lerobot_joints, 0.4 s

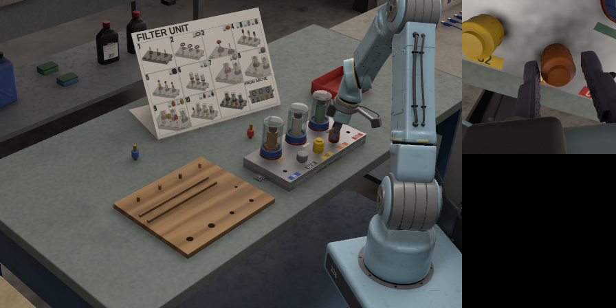R joints 109 31 12 118 1 33 -89, 18 -452 911, 17 -10 -98, -45 -89 1, 37. Torso joints 511. Base. Camera 802 1040 1918, -26 -80 -55, -96 29 4
{"j1.pos": 109.3, "j2.pos": 30.6, "j3.pos": 12.2, "j4.pos": 118.1, "j5.pos": 1.3, "j6.pos": 32.5, "j7.pos": -88.6, "grip.pos": 52, "t1.pos": 511.3, "forward.pos": 0.0, "left.pos": 0.0, "turn_left.pos": 0.0}

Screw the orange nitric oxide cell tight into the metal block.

{"j1.pos": 108.1, "j2.pos": 30.7, "j3.pos": 10.9, "j4.pos": 117.7, "j5.pos": 1.4, "j6.pos": 32.6, "j7.pos": -86.4, "grip.pos": 28, "t1.pos": 511.4, "forward.pos": -0.2, "left.pos": -0.1, "turn_left.pos": 0.0}
